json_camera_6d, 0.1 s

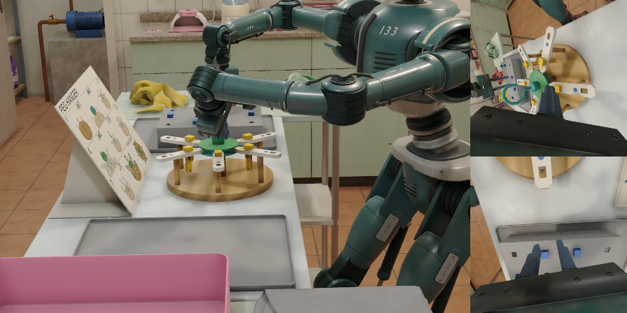R -46 -132 2198, 2 95 32, -99 7 -15, 32. L -26 -55 1820, 18 47 86, -33 86 -40, 0. Base. Camera 697, -3 -95 -32
{"right": {"position": [-0.046, -0.132, 2.198], "rotation": [0.164, 0.315, -0.935, -0.986, 0.074, -0.148], "gripper": 0.032}, "left": {"position": [-0.026, -0.055, 1.820], "rotation": [0.926, 0.215, -0.309, -0.331, 0.856, -0.396], "gripper": 0.000}, "base": [0.000, 0.000, 0.000]}

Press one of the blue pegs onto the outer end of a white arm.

{"right": {"position": [-0.035, -0.138, 2.230], "rotation": [0.034, 0.329, -0.944, -0.999, 0.038, -0.023], "gripper": 0.032}, "left": {"position": [-0.038, -0.049, 1.839], "rotation": [0.972, 0.065, -0.224, -0.146, 0.919, -0.365], "gripper": 0.000}, "base": [0.000, 0.000, 0.000]}
